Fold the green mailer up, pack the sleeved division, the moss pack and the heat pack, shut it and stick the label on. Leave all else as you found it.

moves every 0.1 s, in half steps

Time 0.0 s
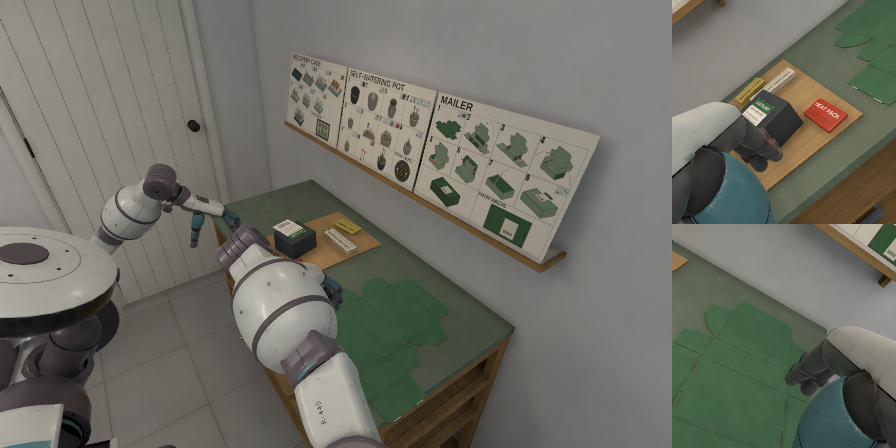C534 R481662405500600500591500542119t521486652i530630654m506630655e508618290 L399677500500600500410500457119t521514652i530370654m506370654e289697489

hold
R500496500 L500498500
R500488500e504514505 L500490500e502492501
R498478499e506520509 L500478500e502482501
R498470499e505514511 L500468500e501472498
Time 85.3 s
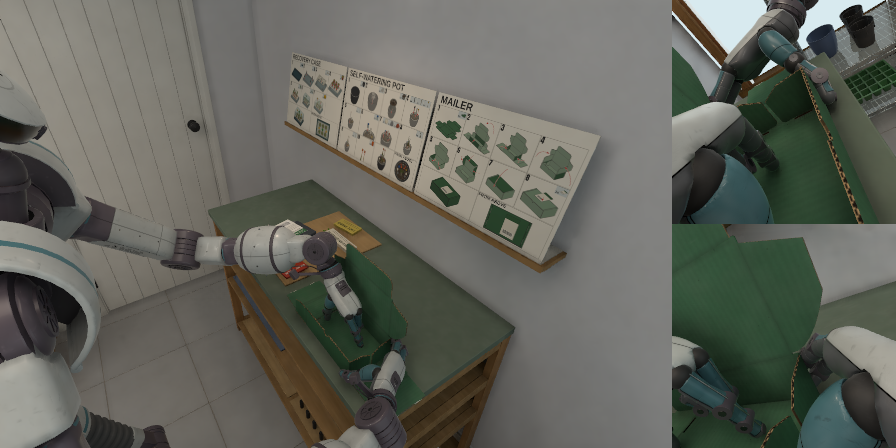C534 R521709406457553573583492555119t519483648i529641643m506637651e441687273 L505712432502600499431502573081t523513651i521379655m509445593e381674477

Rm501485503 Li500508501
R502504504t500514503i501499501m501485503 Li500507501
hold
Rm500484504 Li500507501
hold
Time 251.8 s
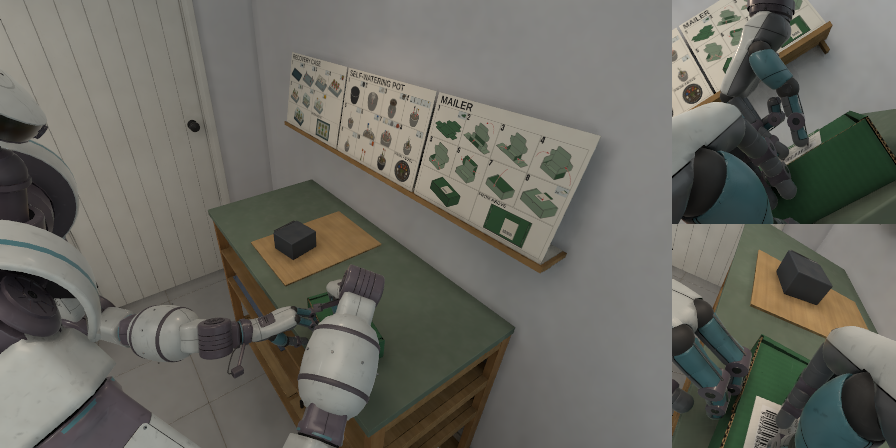C534 R502694424500600502477498597000t522544654i523576656m509554593e475675299 L480707422558576530432565465021t521462654i530422655m506421654e321701433

R466516483i500498500
R475516487i501497499
R485516490497500501500i501497499
R493516493i501497499
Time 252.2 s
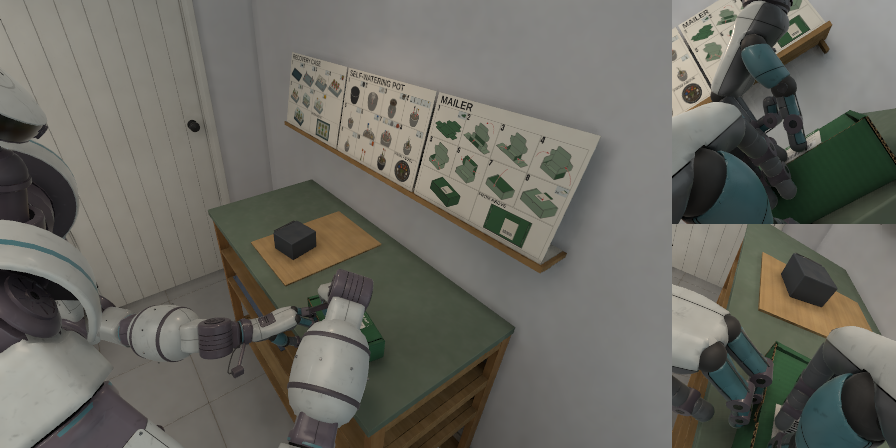C534 R497694422500600502478499598000t522546654i524573656m509554593e473675296 L480707422558576529432565465021t521462654i530422655m506421654e322701433

Ri501497499 Lm500493503
Ri501497499
Ri500497499
R499508497t501498499i500500499 Lm500496501
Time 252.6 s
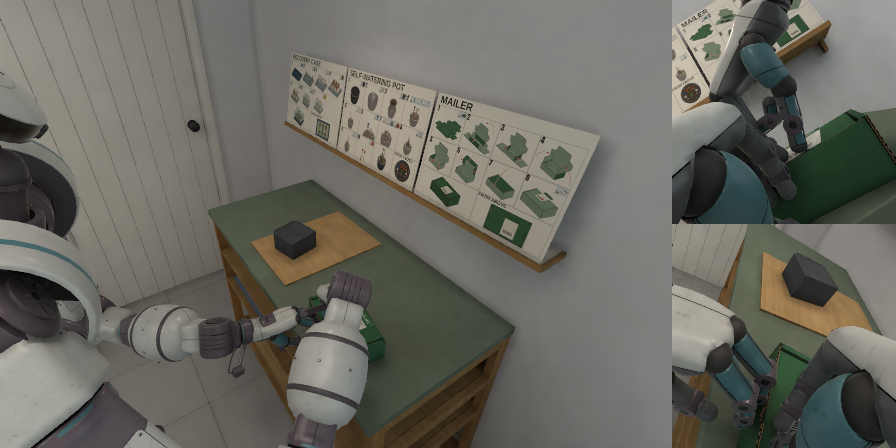C534 R496694422500600501478499598000t521546654i524571655m509554593e472675295 L480707422558576529432565465022t521462654i530422655m506419656e322701434

R499490497t501493499i499504499
R503474499t501488500i499509500 Lm500497500
R509462504t500487500i498512500 Lm500501500
R516466508t500489500i499512500 Lm500502499
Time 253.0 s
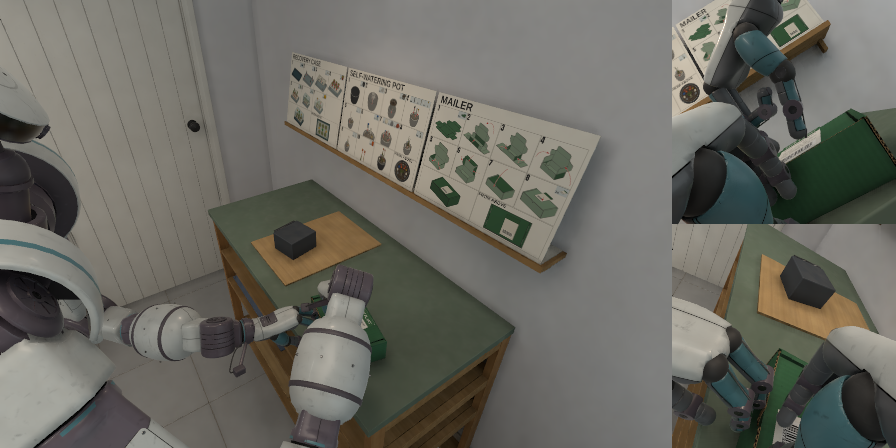C534 R497690422500600501478500598010t521536653i523579654m509554593e475674296 L481707423557576529432564465023t521462654i530422655m506416656e322701434

R532478513t500494500i499507500 Lm500504499
R546488520 Lm500504499
R556498524e518492538 Lm500504499
R560500525 Lm500502499
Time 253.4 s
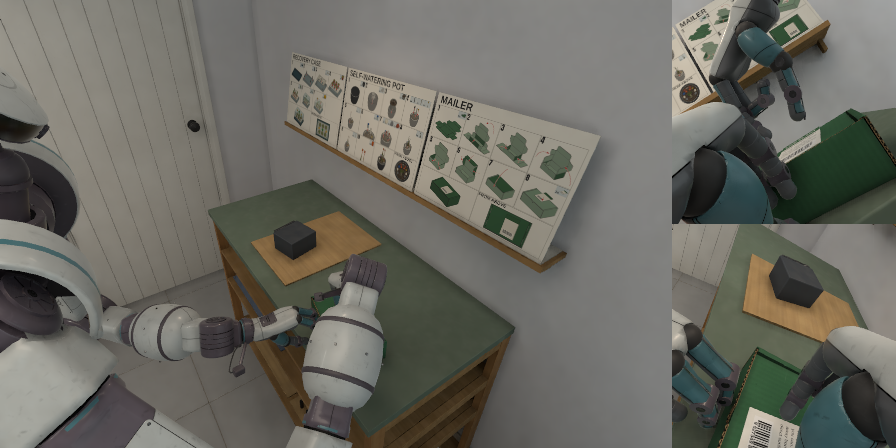C534 R505687425500600500478500598020t521530653i523586654m509554593e479672302 L480707423557577529432564465021t521463654i530422655m506421655e322701434

R557500522
R549498520
R535500516
R521502509
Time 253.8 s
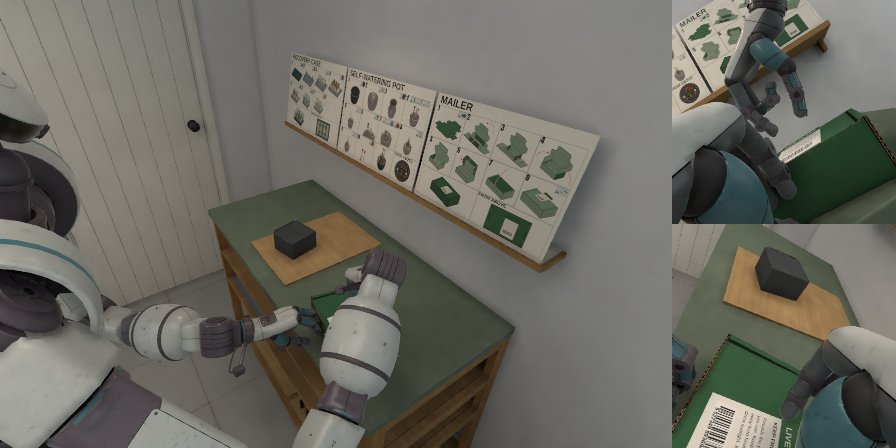C534 R515686430499600500478500598020t521530653i522586654m509554593e482669308 L480707423557577529432564465021t521463654i530422655m506422654e322701434

R509502504
hold
hold
R500516500
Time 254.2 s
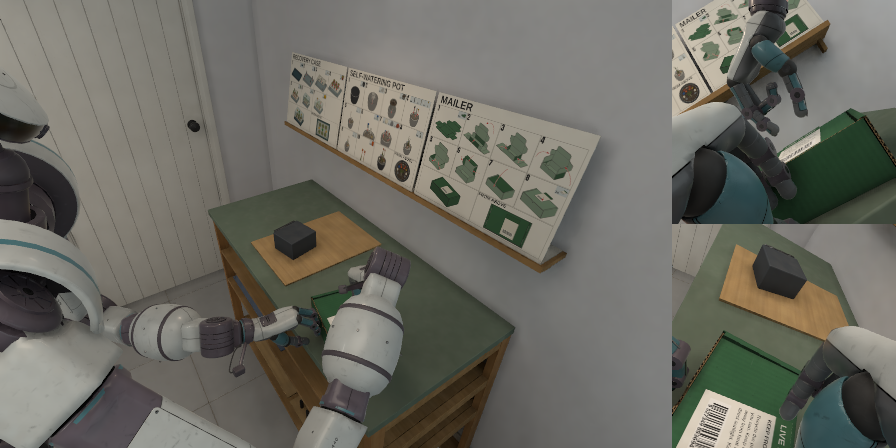C534 R517686430500600500478500598020t521530653i522586654m509554593e483669309 L480707423557577529432564465021t521463654i530422655m506422654e322701434

R500532500
R498542499
R498536499
R491526496
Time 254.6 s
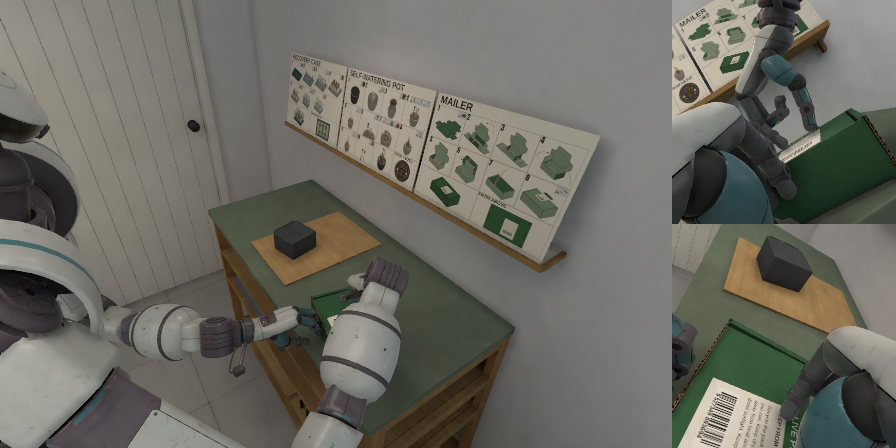C534 R516693430500600501478499598020t521530653i522586654m509554593e481671308 L480707423557577529432564465021t521463654i530422655m506422654e322701434

R481516493
R468514487i500501501
R461514482
R458516480
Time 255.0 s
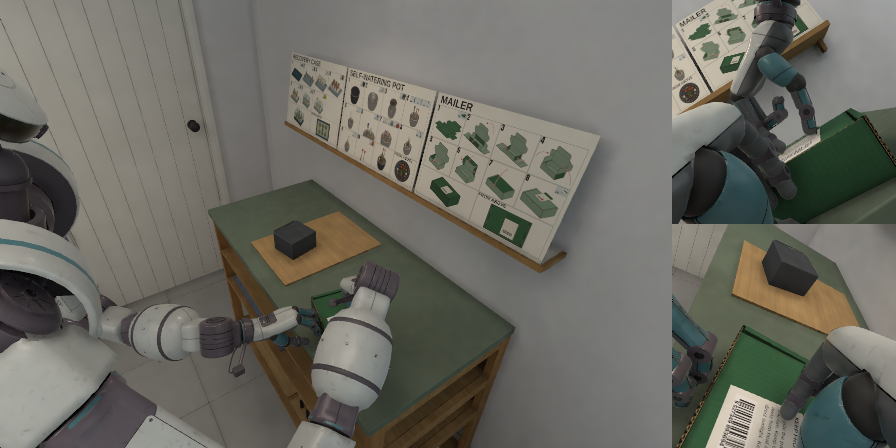C534 R511694428500600502478499598020t521530653i522587655m509554593e478673304 L480707422557577529432564465021t521463654i530422655m506422654e322701434

R455516481
R454516480
R454516480
R455516481
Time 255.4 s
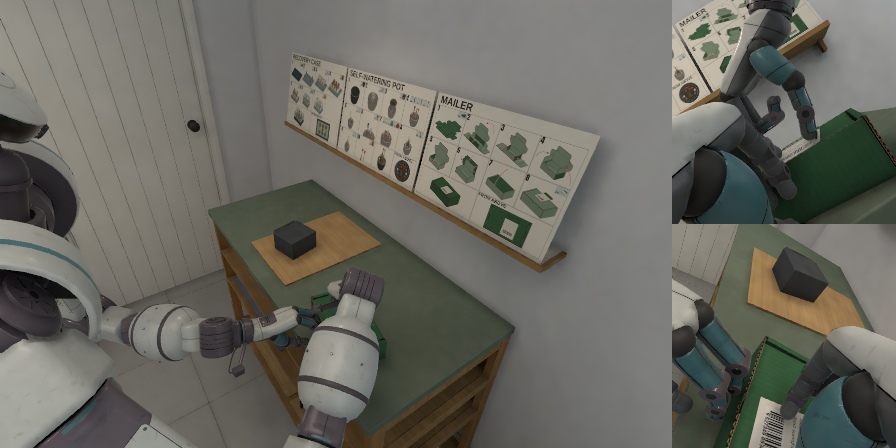C534 R502694424500600502478498598020t521530653i522587655m509554593e475674299 L480707422557577529432564465021t521463654i530422655m506422654e322701434

R459516483
R466516486t501499501
R478516490i500499500
R487514494
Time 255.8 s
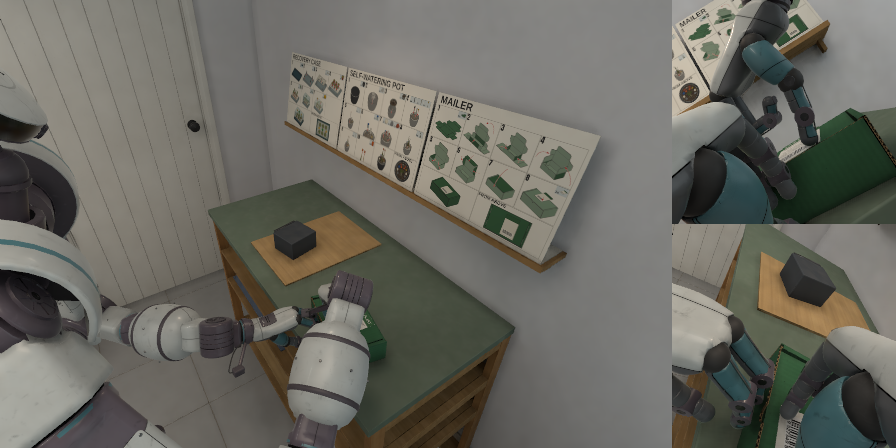C534 R497694422501600502478498598020t520530653i522587655m509554593e472675295 L480707422557577529432564465021t521463654i530422655m506422654e322701434

hold
Rt502500500
hold
Ri500499500
hold
Rt502500500 L503500499
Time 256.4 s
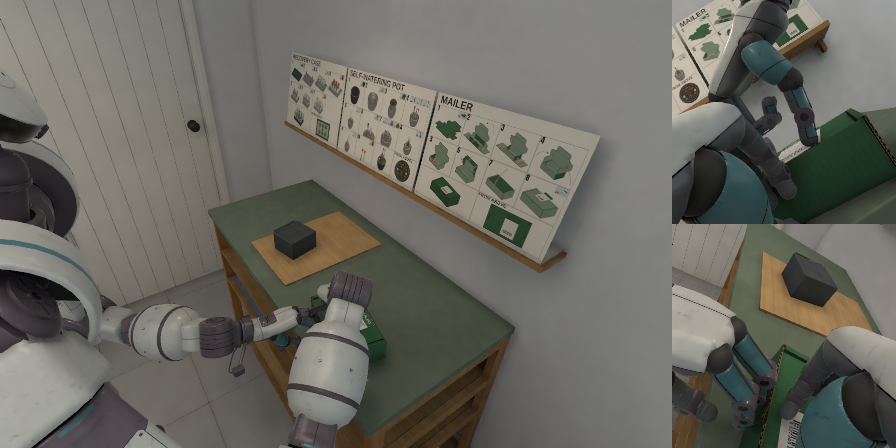C534 R497694422500600502478499598020t521530653i522587655m509554593e473675295 L480707422557577529432564465021t521463654i530422655m506422654e322701434

Ri500498500
hold
Rt502500500
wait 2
R503490499497502501500t502496500i500502500 L480494501500508500500t500503500i500497500m500497500
R507466500497506501500t501492499i499506499e510494514 L458486499500516500500t500506500i500494500m500493500
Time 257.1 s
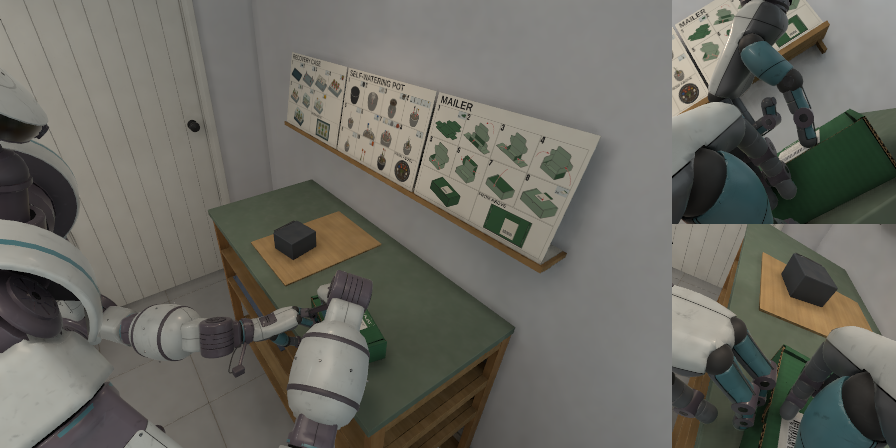C534 R497694422500600501479499598021t523529653i522587655m509554593e473675295 L479706422558577528431564467022t521463654i530421655m506421654e321701435

R516444498497508501500t499490500i499510500 L449466498500518500500t500509500i500491500m500491500
R518442488498512499500t498491500i499510500 L452446497500512500500t500511500i500489500m500489500
R532450458498520499500 L457432503t500511500i500489500m500489500
R544460431500528500500 L462428514t500511500i500489500m500490500e481486530
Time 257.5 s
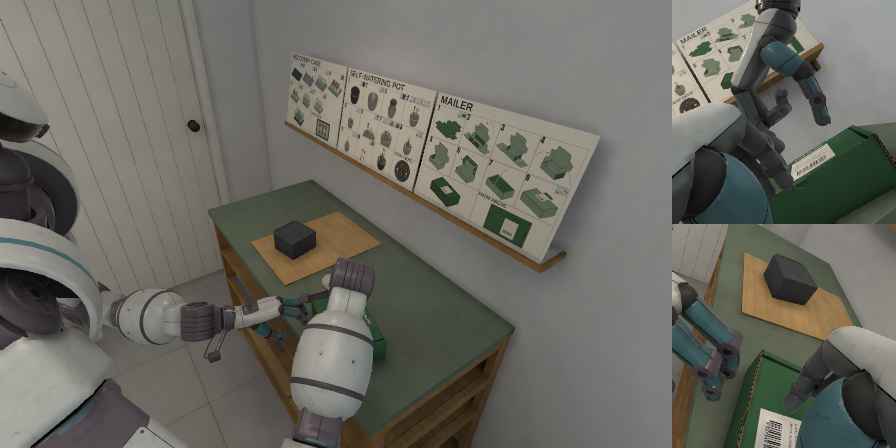C534 R501683419500600500488500599037t522518653i521598655m509554593e476672294 L470696422560576523429565473046t521475654i530409655m506408654e313696446

R553464410500534500500 L465438539499498502500m500493500e477480540
R554468404499536502500 L464456567499496502500e470472554
R554468409500536500500 L466468590500494500500e462462566
R549472417500532500500 L467476600500494500500e457456567
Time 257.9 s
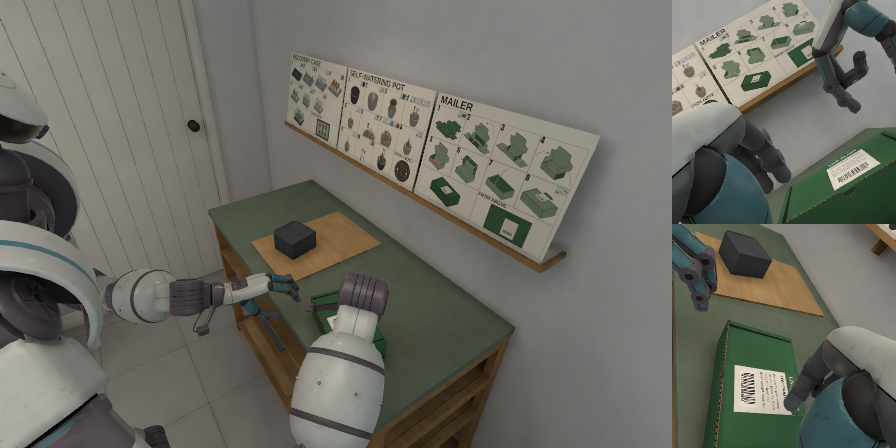C534 R512676400500600501512499599038t522518653i521598655m509554593e474668278 L462686434559577524429564471060t521482654i530402655m506402654e307691456

R538478434498526499500 L467476603500494500500e454450568
R525488454497516501500 L466480602502494501500e452446567
R511496479497508501500 L466478602502492501500e452442564
L467478600500492500500e454438561
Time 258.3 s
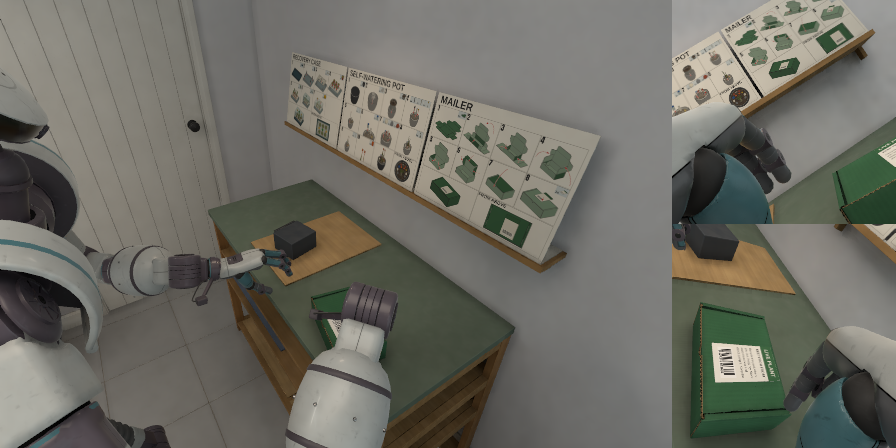C534 R517672390500600500525500597038t521517653i521598655m509554593e472664270 L455681455558577526430564468060t521482654i530402655m506401654e298679471

R502500501 L469478596500494500500e454438556
L470482588502494501500
R500500500500500500500 L478486567
L486490543
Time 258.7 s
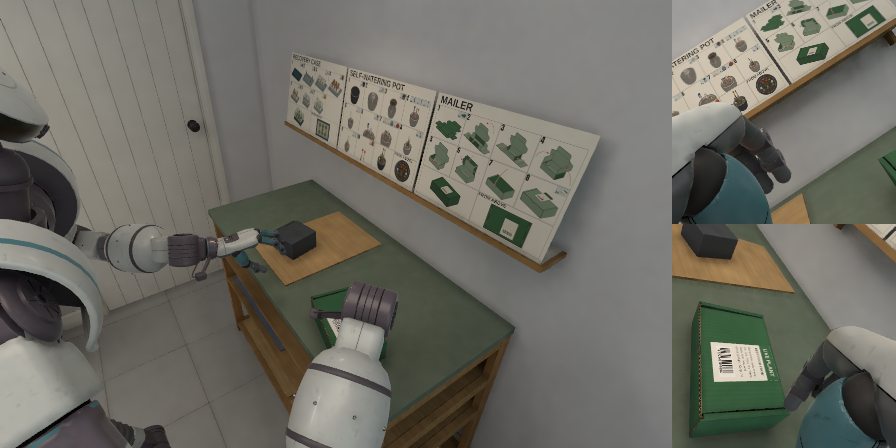C534 R518672390500600500525500597038t521517653i521598655m509554593e472664270 L449677472557577528431564466060t521482654i530402655m506401654e289667481

L493496522500498500500
hold
hold
hold
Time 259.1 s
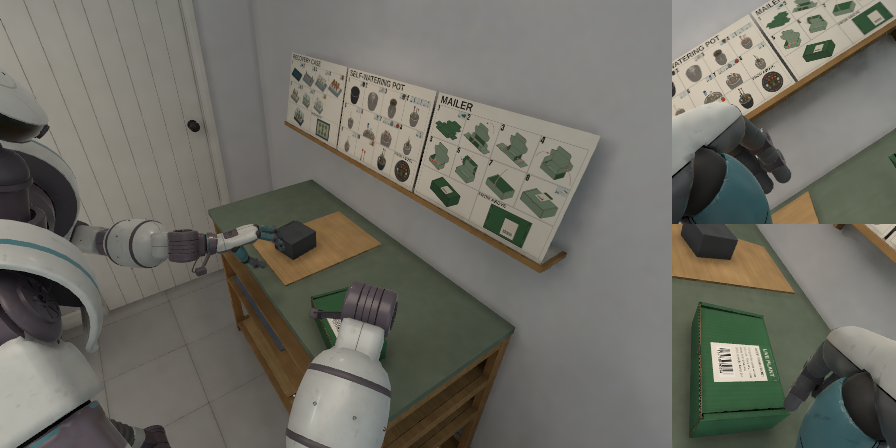C534 R517672390500600500525500597038t521517653i521598655m509554593e472664270 L448676475557577529431564465060t521482654i530402655m506401654e288665483

hold
R505510541500488500500t500504500i500498500
R507520581500474500500t500507500i501495500
R510528606500466500500t500510500i501491500e538520603
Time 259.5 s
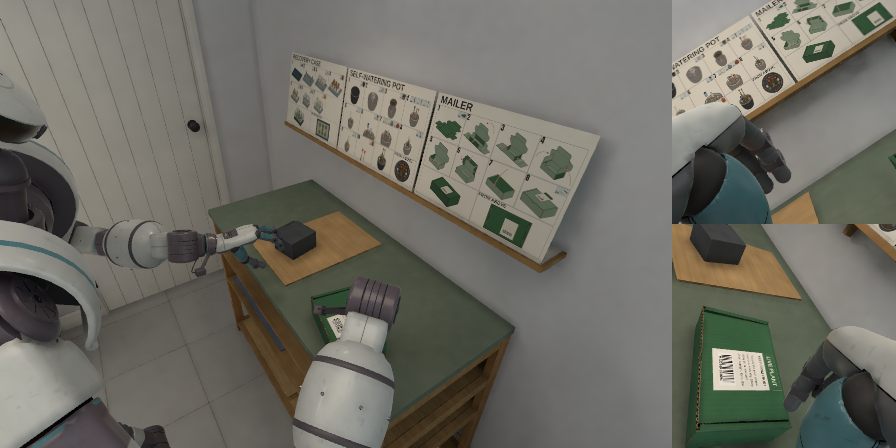C534 R518674397500600500517500599034t521521653i521596655m509554593e475666277 L448676475557577529431564466060t521482654i530402655m506401654e288665483

R510526606500466500500t500504500i501494500e534516605
R508526605500466500500t500503500i500495500
R507524600501468498500t500503500i500496500
R505534591501472498500i500496500
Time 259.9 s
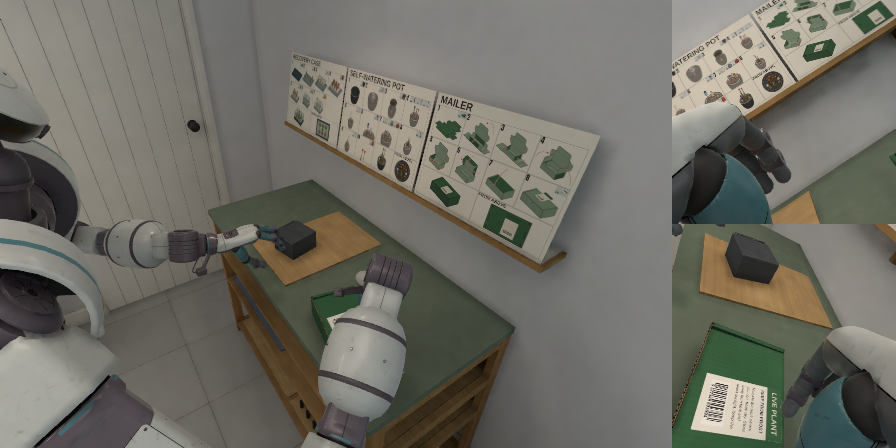C534 R520679419500600500493500600024t521527653i522589655m509554593e482667299 L448676475557577529431564465060t521482654i530402655m506401654e288665483

R504542579502478501500t500501500i500498500
R502550556502488501500t500506499i501493499m500500498
R500552533501494498500t500499500i500499500m499500500
R499550513t500504499i500495499m500500499
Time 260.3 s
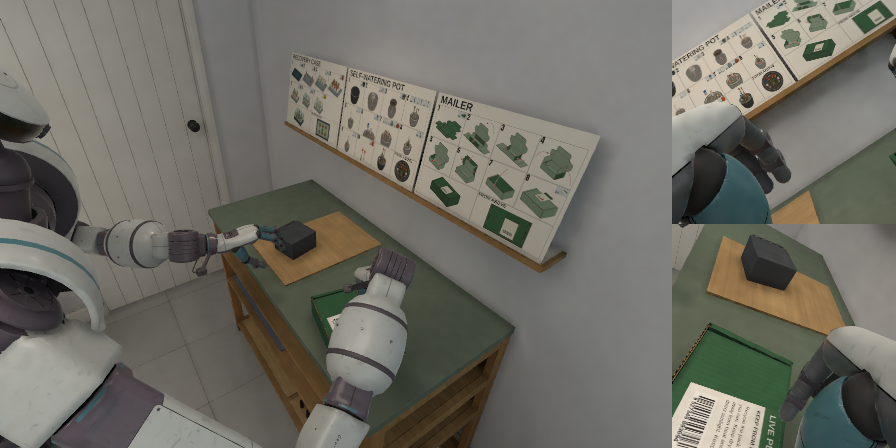C534 R521689431499600500482500598018t522531653i523583654m509554592e483669310 L448676475557577529431564465060t521482654i530402655m506401654e288665483

R498540503t500499500i500503500m500500501
R498530499
R500518500
R501518498i499504501
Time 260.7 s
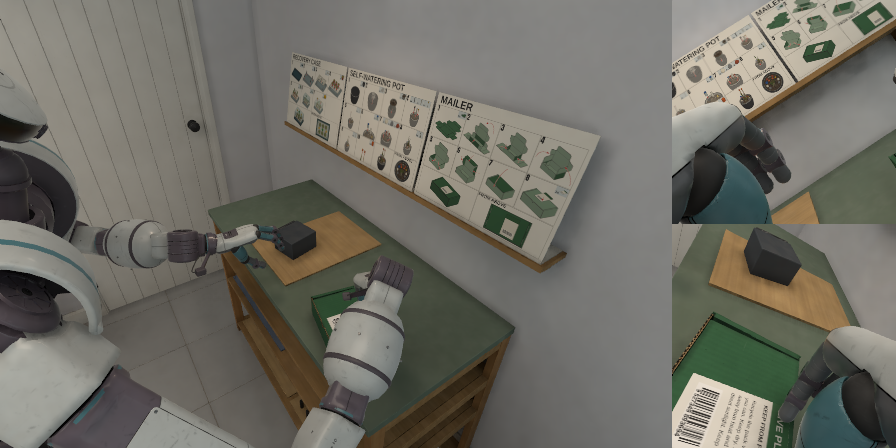C534 R520693432500600501482499598018t522530653i523583654m509554593e481671310 L448676475557577529431564466060t521482654i530402655m506401654e288665483

hold
Rt500503500i500500501m500500499
Rt500506499i500497500m500499496
R501514498i500498500m500500497
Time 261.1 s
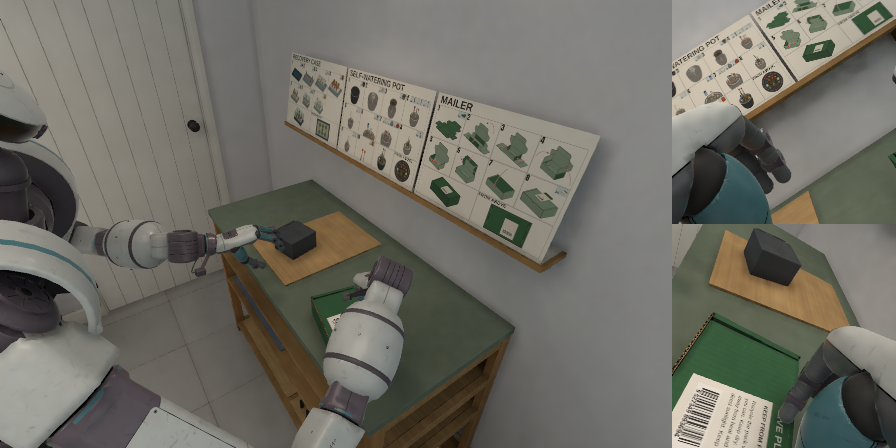C534 R520693432500600501482499598015t521532652i523582654m509554590e481671310 L448676475557577529431564465060t521482654i530402655m506401654e288665483

R501496498t501500500i499503500
R500474496t500487501i499514501m500500502
R501454491498502499500t500479501i499520501m500500503
R500444481500506500500t500482501i499517501
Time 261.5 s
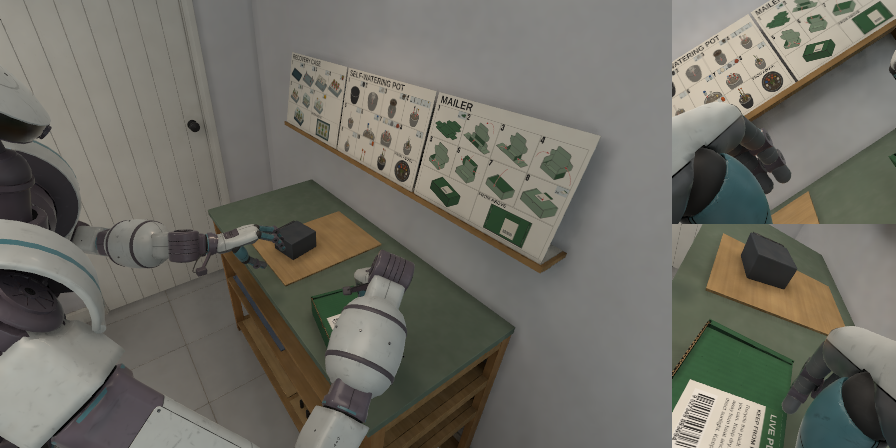C534 R521688431500600500483500599036t522519653i522598655m509554592e483669310 L449676475557577529431564465060t521482654i530402655m506401654e288665483

R495452459499512502500t500490500i499509500
R495462435499520502500t500496500
R495468416500526500500
R493472403500528500500e471500408
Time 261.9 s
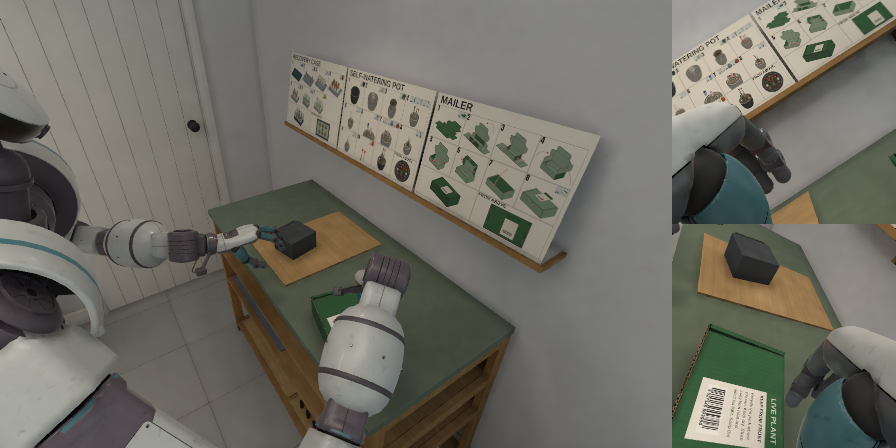C534 R519680417500600500498500600045t522513653i521603655m509554592e482668298 L448676475557577529431564465060t521482654i530402655m506401654e288665483

R493472400500528500500
R492474402499530502500
R493476407499528502500
R495480416499526502500 L500502500
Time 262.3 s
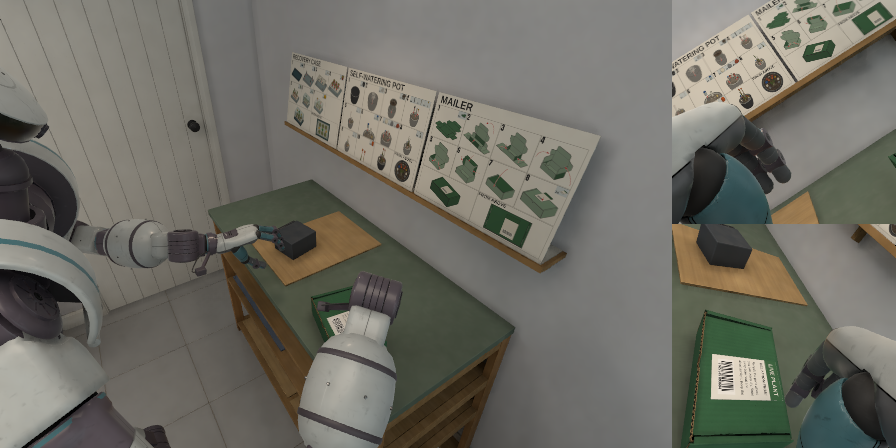C534 R518674398500600501518499598046t522513653i521603655m509554592e475666279 L448676475557577528431564465060t521482654i530402655m506401654e288665483

R496484436500518500500
R495490459498512499500
R497494482
R499500494
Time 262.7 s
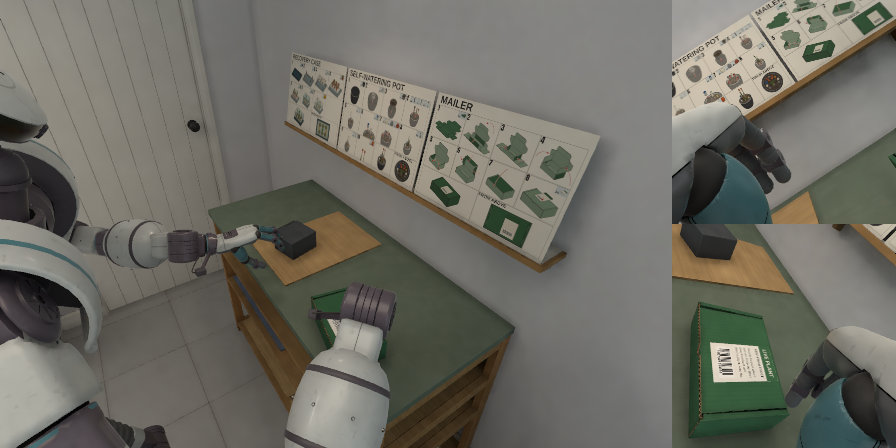C534 R517672390501600501525499597046t522513653i521603655m509554592e472664269 L448676475557577529431564465060t521482654i530402655m506401654e288665483

R502502501499500502500
hold
R500500500
hold
